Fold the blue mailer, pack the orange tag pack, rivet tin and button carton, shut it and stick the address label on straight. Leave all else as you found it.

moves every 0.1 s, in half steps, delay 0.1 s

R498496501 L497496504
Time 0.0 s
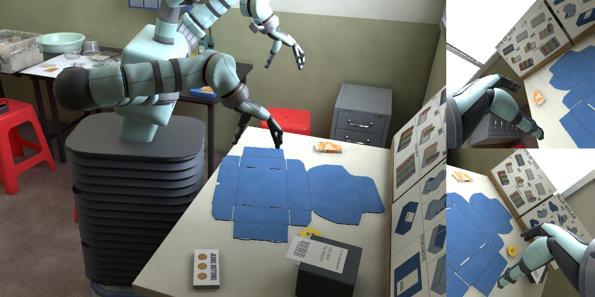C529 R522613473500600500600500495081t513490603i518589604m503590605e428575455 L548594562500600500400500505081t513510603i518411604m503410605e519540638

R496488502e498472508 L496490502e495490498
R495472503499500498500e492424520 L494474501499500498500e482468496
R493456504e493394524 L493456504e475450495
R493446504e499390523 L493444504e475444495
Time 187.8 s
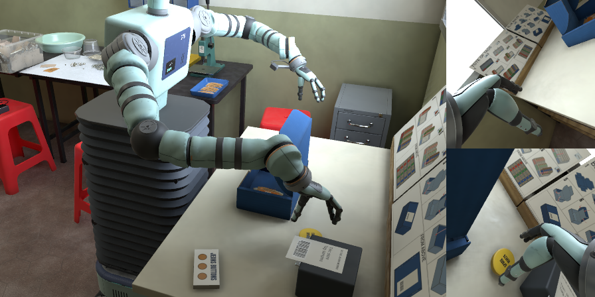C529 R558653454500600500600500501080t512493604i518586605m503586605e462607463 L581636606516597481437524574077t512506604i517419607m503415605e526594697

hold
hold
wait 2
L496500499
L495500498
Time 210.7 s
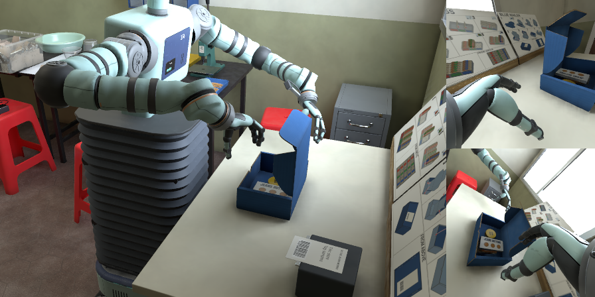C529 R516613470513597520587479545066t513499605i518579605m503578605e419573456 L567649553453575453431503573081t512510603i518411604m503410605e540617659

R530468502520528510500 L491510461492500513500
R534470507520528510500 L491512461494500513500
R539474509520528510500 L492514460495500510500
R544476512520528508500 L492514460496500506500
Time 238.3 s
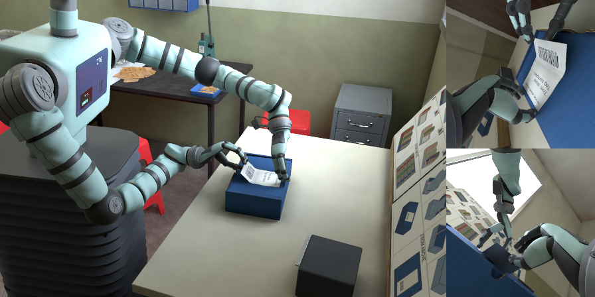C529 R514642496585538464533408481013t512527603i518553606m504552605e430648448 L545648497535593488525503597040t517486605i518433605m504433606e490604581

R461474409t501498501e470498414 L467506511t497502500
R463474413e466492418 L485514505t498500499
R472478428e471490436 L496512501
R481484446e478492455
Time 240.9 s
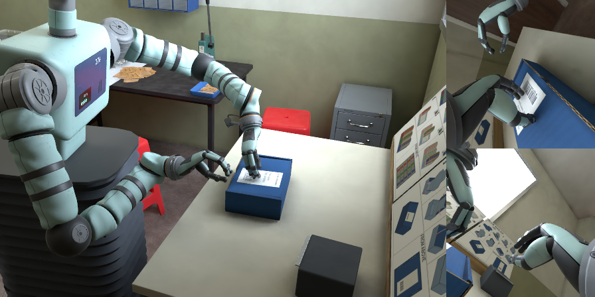C529 R505635472585538464533407481013t512527604i518553606m504552605e422646428 L527650503536593487525504597042t512488605i517433605m504433606e487606595

hold
Lt503500500i502499500
hold
R499494496t500496501i500503500m499504500 L500508500t503503500i502497500m500497499
R493482485t500491501i500509500m499509500 L501490504t503509500i502490500m500492499
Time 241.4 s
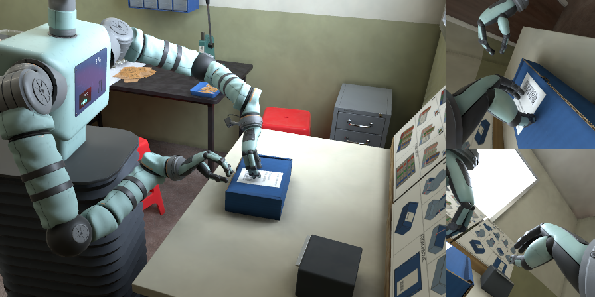C529 R505635472585538464533407481015t512526604i518553606m504553605e422646427 L527650503536593488525504597043t512488604i518433605m504433605e487606595

R489468471t500486500i500514500m500514500 L504468512t503517500i502482500m500487500
R487462468t500483500i500516500m500516500 L509450533t501520499i500481499m500484500
R485466472t500482500i500517500m500517500 L515448556t499515498m500485500
R490480486t500481500i500517500m500518500 L520458574t498507499i498495499
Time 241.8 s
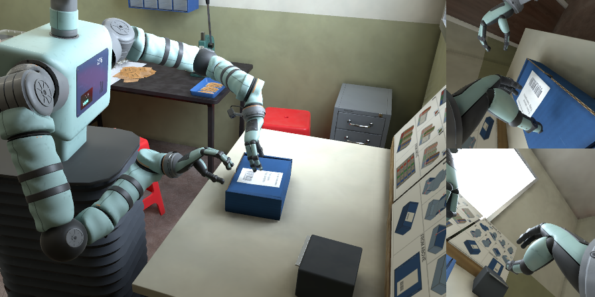C529 R503629465585538464533408481052t512508605i518572606m503572605e420644421 L529642510535593487525504597081t514509604i519412604m503415605e486601601

R497492496t500482499i500516499m500518500 L526470581
Ri500511498 L530476582
L530476582
L526474583
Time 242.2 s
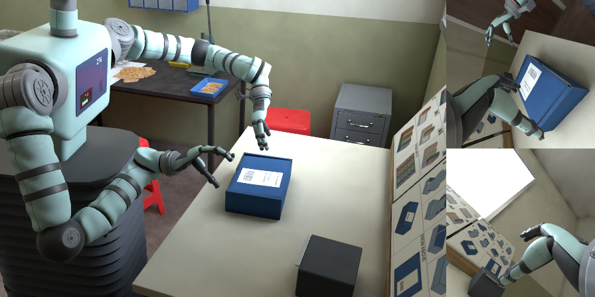C529 R503628465585538464533407481081t512491604i518587605m503589605e420644421 L536636528535593487525504597081t513511603i518411604m503411605e482597612

L523474577
L520478562
L513486542
R498498498 L506492521
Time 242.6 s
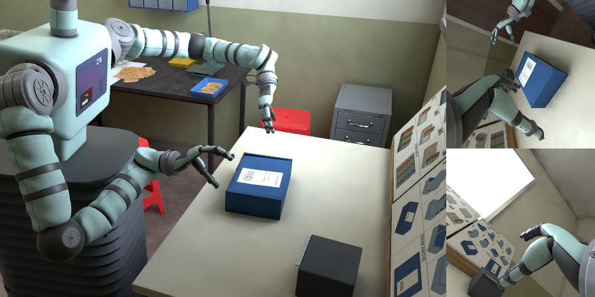C529 R503628465585538464533407481081t512490603i518586605m503589605e420644421 L540632542535593487525504597081t513511603i518411604m503411605e479594618

hold
hold
L498498498
hold
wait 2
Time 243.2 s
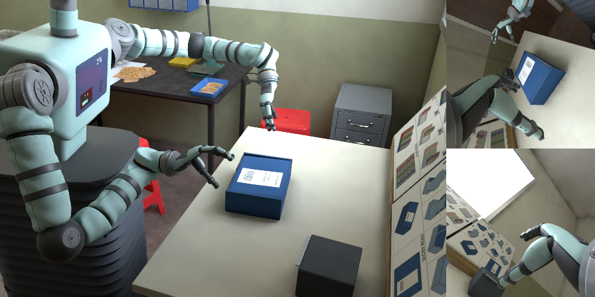C529 R503628465585538464533407481081t512490603i518586605m503589605e420644421 L541632543535593487525504597081t513511603i518411604m503411605e478594618

R496498499
hold
hold
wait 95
L490500479t500494501i500502500m500502500
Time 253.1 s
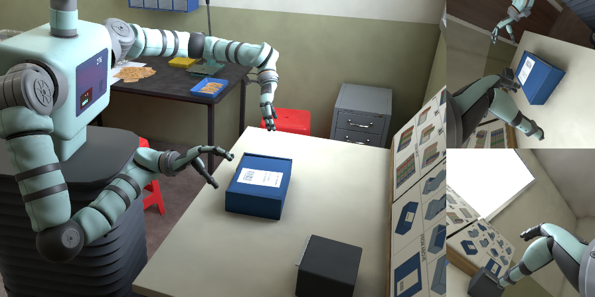C529 R502628465585538464533407481081t512490603i518587605m503589605e419644421 L541632543535593487525504597081t513511603i518411604m503411605e478594618

L483504456500498500500t500488501i500507501m500507500
L476508443t500485501i500512501m500512500
R498496498 L473508436500498500500t500487500i500514500m500512500
L473508434500496498500t500489500i500512500m500512500
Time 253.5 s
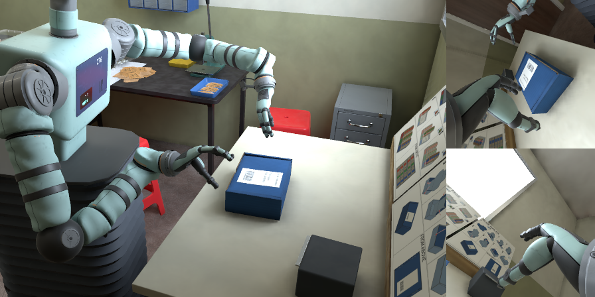C529 R502628465585538464533407481081t512490603i518587605m503589605e419644421 L536634530535593488523504597057t513494604i517426605m503423605e481596614

L473508436t500494500i500506500m500511500
L473508436500498500500t500496500i500506500m500505500
L473508436i500501500
L473508436500498500500t500491499i500505500m500501500e518504463
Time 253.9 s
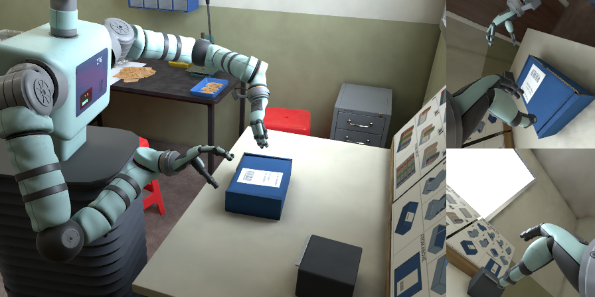C529 R502628465585538464533407481081t512490603i518587605m503589605e419644421 L531637517536593489522503598046t513489604i517431605m504431605e485598606

L473508436498496500500t500499500i500502500m500502500
L476508439t500494500i500506500m500504500
L476510443500498500500t500503500i501500500m500502500
L480514455i500499500
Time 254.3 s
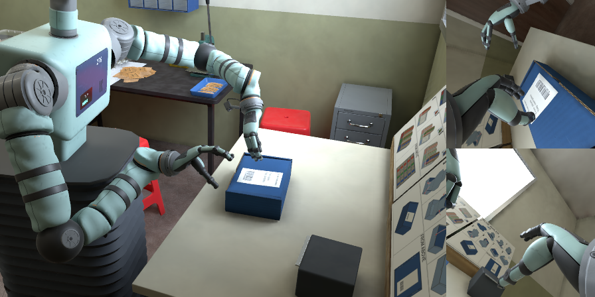C529 R502628465585538464533407481081t512490603i518587605m503589605e419644421 L526640502536593490519504598039t513485604i518435605m504433605e488599597

L484518466
L489526480i500499500
L494532491
L498528498
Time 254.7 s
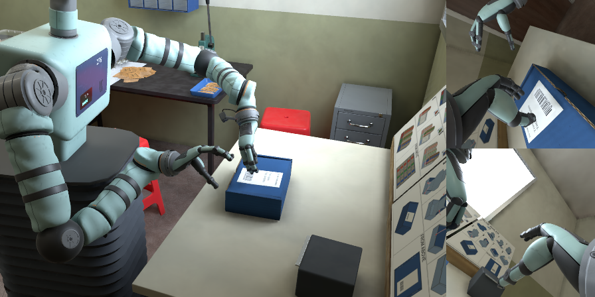C529 R502628465585538464533407481081t512490603i518587605m503589605e419644421 L524647498535593490519504598042t513488604i518434605m504433605e488603593

L498522500500498498500
L498518500
L498516500
L498510500
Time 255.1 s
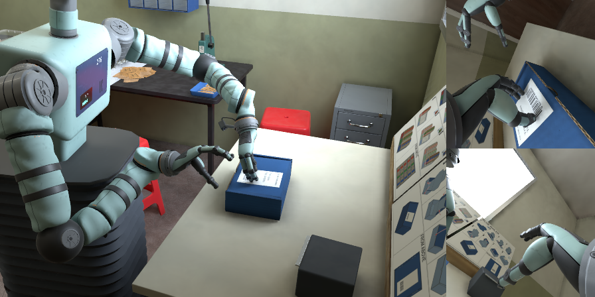C529 R502628465585538464533407481081t512490603i518587605m503589605e419644421 L524650498536593490518504598042t512488604i518434605m504433605e487606593

L498506502
L498494502t501500501
L492484503t502500501
L475484508
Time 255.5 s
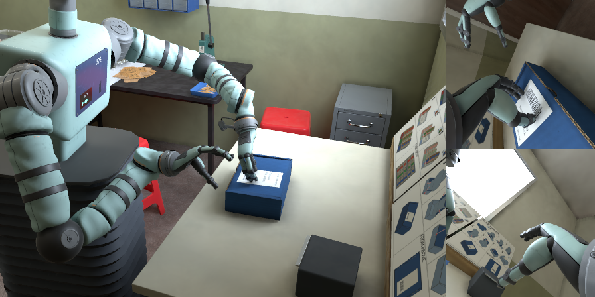C529 R503628464585538464533408481081t512490603i518587605m503589605e419644421 L523649499536593490518504598042t513488605i518433605m504433605e487605593

L459494511
L469508507
L488518504
L498514500
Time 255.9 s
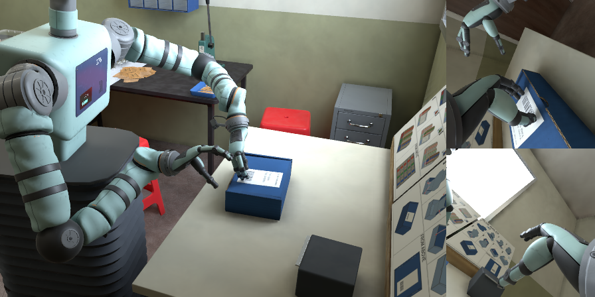C529 R502628465585537464533407481081t512490603i518587605m503589605e419644421 L518650500537592490518504598042t512488605i518433605m504433605e486607596

L500510500t501500500
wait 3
Lt503499500
hold
hold
L503484506t504502500i501496501m500497500
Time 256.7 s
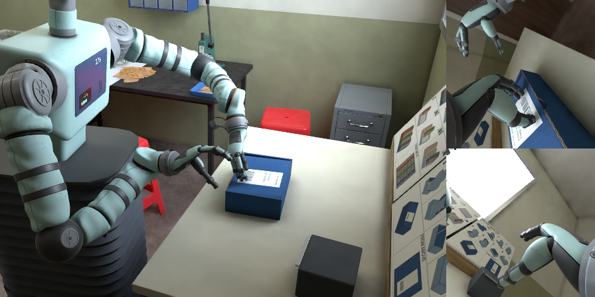C529 R502628465585538464533407481081t512490603i518587605m503589605e419644421 L518650500537593490518504598043t511489604i517434605m504433605e486607596

L505462515t504508500i501489500m500491500
L510448539t501514500i500486500m500486500
L515450568t499517500i500484499m500484500
L518458586t498515499i500487499m500485500
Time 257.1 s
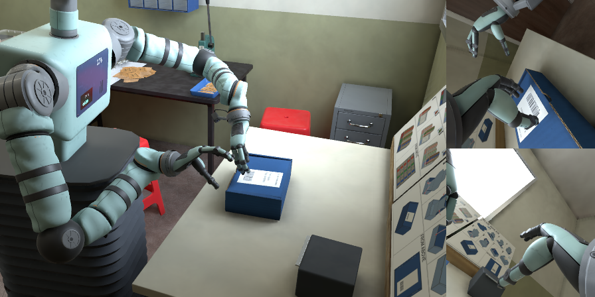C529 R503628464585538464533407481081t512490603i518587605m503589605e419644421 L521641509536593490518504598071t514502605i518418606m503420606e485600604

L521468592
L525472593
L526472593
L523472591
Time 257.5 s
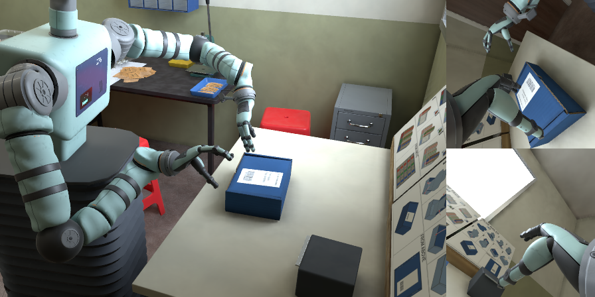C529 R502628465585538464533407481081t512490603i518587605m503589605e419644421 L525636527536593489518504598081t513510603i518412605m503410606e478593618

L523472587
L518478572
L512484551
L506490525
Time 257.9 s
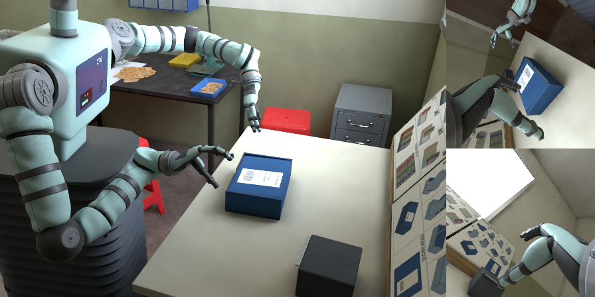C529 R502628465585538464533407481081t512490603i518587605m503589605e419644421 L530631545536593489518504598081t513511603i518412605m503410606e472589626

hold
hold
hold
hold
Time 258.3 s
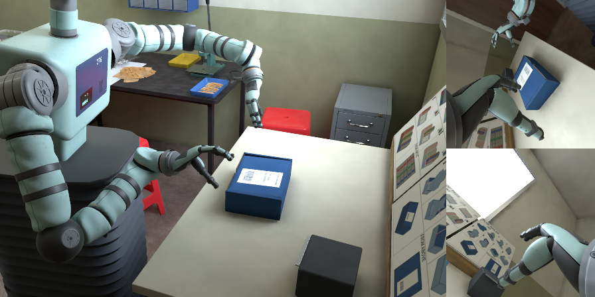C529 R503628465585538464533407481081t512490603i518587605m503589605e419644421 L530630546536593489518504598081t513511603i518412605m503410606e472589626

hold
hold
hold
hold
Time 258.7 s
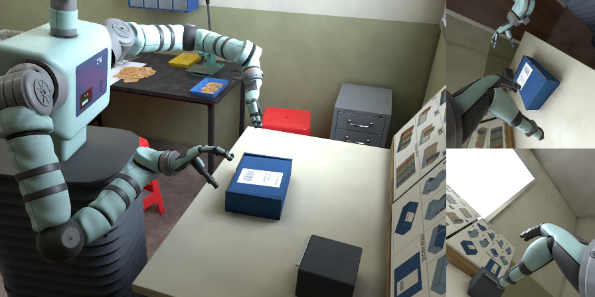C529 R502628465585538464533407481081t512490603i518587605m503589605e419644421 L530630546536593490518504598081t513511603i518412605m503410606e472589626

hold
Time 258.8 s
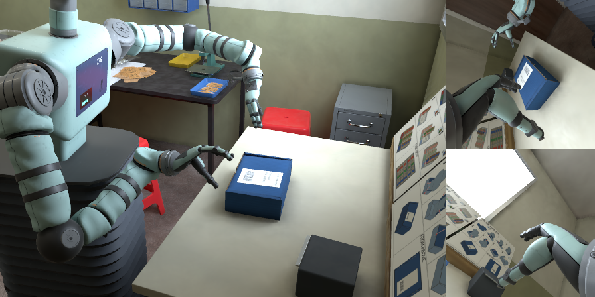C529 R502628465585538464533407481081t512490603i518587605m503589605e419644421 L530630546536593490518504598081t513511603i518412605m503410606e472589626

hold
hold
hold
hold
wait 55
done
